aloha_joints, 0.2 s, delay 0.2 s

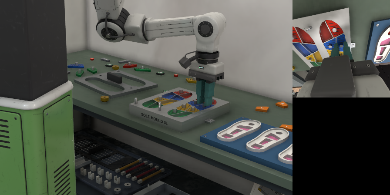R joints -26 35 109 115 -33 -100 -71, 467 -268 52, 0 0 -100, -37 -93 0, 17. Torso joints 468. Base. Camera -858 -570 531, 89 33 -33, 35 -94 1
[-0.459, 0.613, 1.903, 2.004, -0.585, -1.747, -1.242, 0.18, 0.468, 0.000, 0.000, 0.000]

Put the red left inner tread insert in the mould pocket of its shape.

[-0.541, 0.691, 1.875, 2.096, -0.672, -1.798, -1.205, 0.49, 0.468, 0.000, 0.000, 0.000]
